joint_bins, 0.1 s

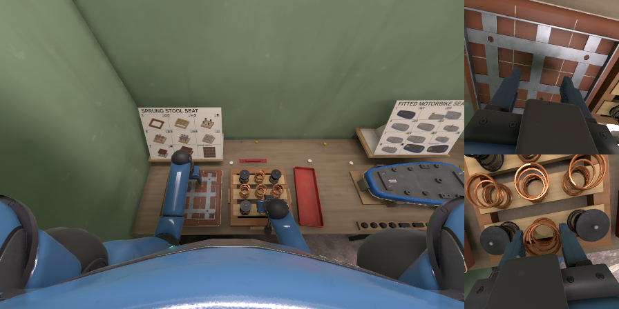R joints -21 -28 124 -7 -77 21, 324 -153 145, 34 0 -94, 1 -100 1, 54. L joints -2 1 99 0 -101 3, 444 200 139, 0 0 -100, 1 -100 0, 64. Torso joints 816. Base. Head 0 58. Camera 98 -1 947, 53 0 -85, 0 -100 0

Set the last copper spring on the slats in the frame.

128 128 127 128 129 128 119 128 128 129 128 128 128 174 128 128 128 128 128 128
